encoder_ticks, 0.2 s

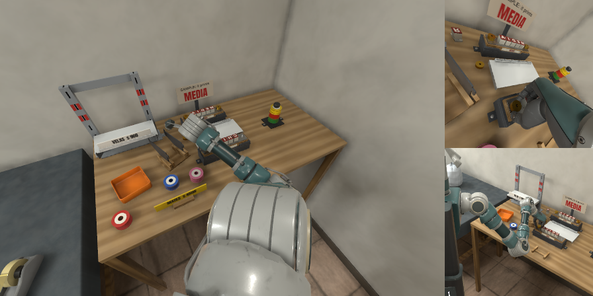R joints -15 37 35 110 6 -100 68, 314 -570 876, 1 0 -100, -2 -100 0, 12, tips 15 29 124, 16 67 125, 6 44 63, -10 42 56, -22 41 52. Torso joints 724. Base. Head -72 47. Camera 76 -81 1445, 22 -65 -73, -95 -32 0
1877,2472,2441,3304,2119,908,2819,12,15,29,124,16,67,125,6,44,63,-10,42,56,-22,41,52,724,0,0,2048,1234,2578

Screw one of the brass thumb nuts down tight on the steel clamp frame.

1828,2483,2465,3317,2175,976,2757,12,14,29,124,16,67,125,6,44,63,-10,42,56,-21,41,52,724,0,0,2048,1235,2578
